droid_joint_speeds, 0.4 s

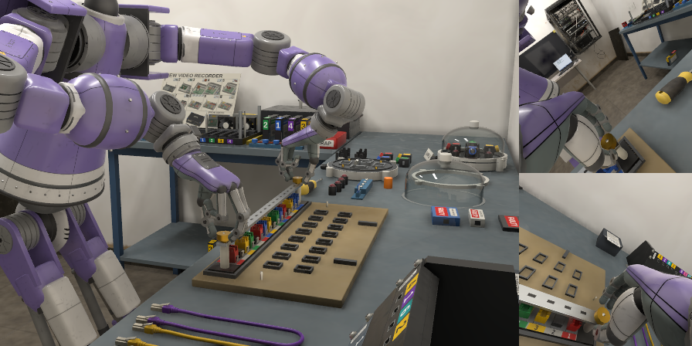R joints 85 65 -90 134 22 -80 93, 434 -225 86, 9 -3 -100, 96 -25 10, 33, tips 15 23 124, 23 71 125, 6 71 125, -10 40 66. L joints 108 32 -110 73 113 -107 -154, 436 223 85, -9 2 -100, 96 -25 -10, 29, tips 15 -27 124, 23 -70 125, 6 -70 125, -10 -40 66. Torso joints 471. Base. Camera 797 -1075 384, -32 92 -21, 94 33 0

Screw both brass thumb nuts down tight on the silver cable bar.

[0.18, 0.47, -0.14, -0.28, 0.73, 1.68, -1.90, 0.69, 0.000, -0.019, 0.002, 0.000, 0.007, 0.001, 0.002, 0.003, 0.004, 0.000, -0.001, 0.002, -0.11, 0.36, 0.20, -0.11, 0.55, 0.40, 1.02, 0.70, -0.001, 0.025, 0.007, 0.000, -0.004, 0.004, 0.000, -0.007, 0.005, 0.000, 0.000, 0.004, 0.000, 0.000, 0.000, 0.000]
